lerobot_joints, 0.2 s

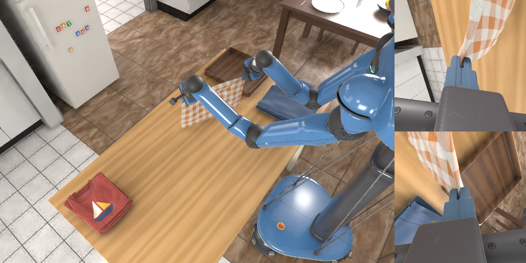R joints -26 26 108 -26 -111 -53, 586 -72 238, 47 -22 -85, 77 -36 52, 3. L joints 6 39 84 16 -95 -116, 726 223 239, 47 -22 -86, -78 36 -52, 3. Torso joints 703. Base. Camera 94 893 1213, 38 -46 -80, -79 -62 -2
{"right_j1.pos": -25.7, "right_j2.pos": 25.6, "right_j3.pos": 108.1, "right_j4.pos": -25.6, "right_j5.pos": -110.7, "right_j6.pos": -53.1, "right_grip.pos": 3, "left_j1.pos": 6.0, "left_j2.pos": 38.9, "left_j3.pos": 84.0, "left_j4.pos": 15.5, "left_j5.pos": -95.2, "left_j6.pos": -115.6, "left_grip.pos": 3, "t1.pos": 703.2, "forward.pos": 0.0, "left.pos": 0.0, "turn_left.pos": 0.0}

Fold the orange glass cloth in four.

{"right_j1.pos": -24.3, "right_j2.pos": 27.7, "right_j3.pos": 104.5, "right_j4.pos": -25.1, "right_j5.pos": -108.8, "right_j6.pos": -53.6, "right_grip.pos": 0, "left_j1.pos": 5.4, "left_j2.pos": 41.9, "left_j3.pos": 78.4, "left_j4.pos": 15.5, "left_j5.pos": -92.2, "left_j6.pos": -115.8, "left_grip.pos": 6, "t1.pos": 703.2, "forward.pos": 0.0, "left.pos": -0.1, "turn_left.pos": 0.0}
